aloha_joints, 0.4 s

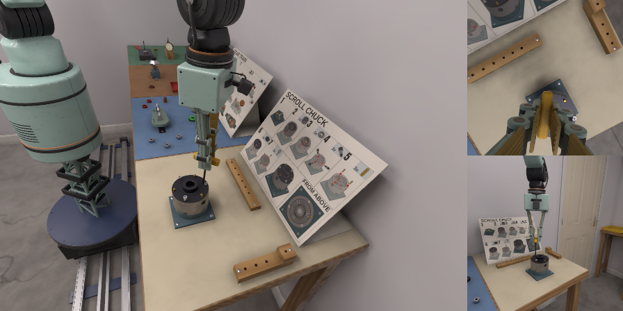R joints 108 41 98 -1 41 163, -219 -766 1047, -1 0 -100, -100 0 1, 14. Torso joints 220. Base. Camera -640 -920 1419, 77 15 -62, 27 -96 9
[1.882, 0.718, 1.702, -0.010, 0.722, 2.841, 0.08, 0.220, 0.000, 0.000, 0.000]

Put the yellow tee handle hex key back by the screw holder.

[1.885, 0.717, 1.703, 0.002, 0.719, 2.968, 0.06, 0.220, 0.000, 0.000, 0.000]
